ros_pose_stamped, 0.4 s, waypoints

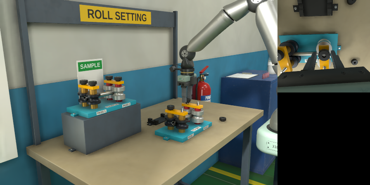R 98 -440 987, 0 0 -100, -100 -6 0, 41. Base. Camera 1135 193 1272, -72 -66 -20, -67 74 -3
pose: {position: {x: 0.0980, y: -0.4397, z: 0.9867}, orientation: {x: 0.728, y: -0.685, z: 0.001, w: 0.001}}
gripper: {position: 0.0414}
base: {forward: 0.0000, left: 0.0000, turn_left: 0.000}

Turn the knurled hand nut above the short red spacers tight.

pose: {position: {x: 0.0975, y: -0.4402, z: 0.9866}, orientation: {x: 0.962, y: -0.273, z: 0.001, w: 0.001}}
base: {forward: -0.0001, left: 0.0000, turn_left: 0.000}
